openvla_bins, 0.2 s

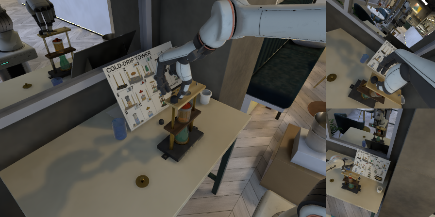R 31 -56 697, -2 77 64, -76 -43 49, 34, tips 13 40 176, 33 95 178, 8 95 178, -14 57 94, -30 56 84. Base. Camera 689, 2 -77 -64

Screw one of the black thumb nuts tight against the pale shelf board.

129 133 121 128 128 128 73 130 126 128 128 128 128 128 128 128 128 128 128 128 128 128 128 128 128
